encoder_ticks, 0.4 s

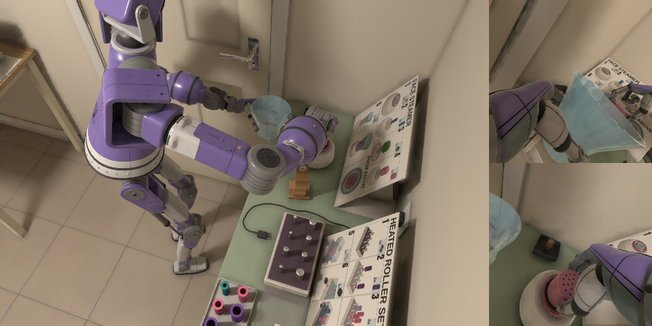R joints 86 41 -93 84 76 -37 3, 550 -120 113, 0 1 -100, 74 68 0, 49, tips 15 13 124, 24 78 126, 6 77 125, -10 43 56. L joints 3 26 -32 103 -51 -8 148, 410 36 62, 41 -87 -28, -90 -43 0, 92, tips 15 8 124, 21 -102 125, 4 -96 126, -12 -95 121. Torso joints 514. Base. Camera 119 -864 1156, 12 56 -82, 97 -25 -2
3026,2518,991,3004,2917,1622,2086,49,15,13,124,24,78,126,6,77,125,-10,43,56,2083,2340,1689,3217,1470,1954,3737,92,15,8,124,21,-102,125,4,-96,126,-12,-95,121,514,0,0,2048

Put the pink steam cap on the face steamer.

3018,2514,991,2997,2913,1629,2084,34,17,40,119,23,64,124,6,65,122,-10,42,56,2083,2340,1689,3217,1470,1955,3737,77,16,-11,127,21,-94,127,4,-93,126,-12,-95,121,514,0,0,2048
